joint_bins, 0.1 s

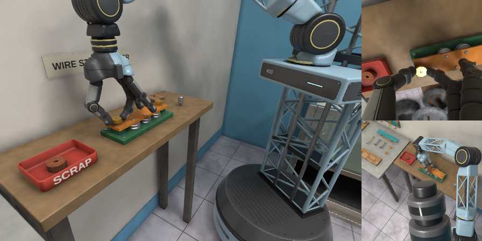R joints 25 54 46 89 -43 59 -170, 789 48 71, -4 -1 -100, -91 -41 4, 23, tips 0 -25 175, 30 98 176, 0 21 178, -30 107 171. Torso joints 483. Camera 785 585 307, -31 -85 -43, -95 32 4

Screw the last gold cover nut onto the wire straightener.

125 125 122 129 134 124 155 14 128 128 128 128 128 128 128 128 128 128 128 128 128
